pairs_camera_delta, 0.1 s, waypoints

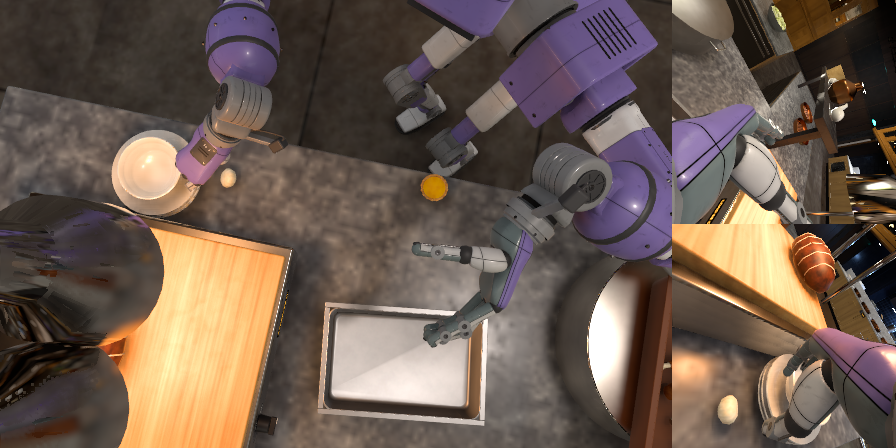R -235 -103 1075, -18 -3 98, -68 72 -10, 39, tips 15 10 125, 15 84 126, 6 44 74, -10 40 66. L 113 85 717, -98 20 -3, -19 -95 -26, 96, tips 15 12 123, 21 -106 124, 4 -106 125, -13 -107 122. Camera 1157, -1 -14 -99

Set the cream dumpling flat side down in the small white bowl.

R: position x=+13 y=+2 z=+15 rotation rx=+6.5 ry=-10.7 rz=-12.2 thumb thumb_x=+0 thumb_y=+0 thumb_z=+0 index index_x=+0 index_y=+0 index_z=+0 middle middle_x=+0 middle_y=+0 middle_z=+0 ring ring_x=+0 ring_y=+0 ring_z=+0 | L: position x=+0 y=+0 z=+0
